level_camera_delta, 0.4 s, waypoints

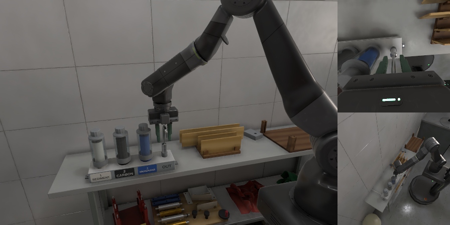R -30 370 724, 0 100 0, 97 0 22, 33. Base. Camera 500, -1 34 94, 100 3 0

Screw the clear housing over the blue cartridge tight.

R499497500500500500503 B500500500
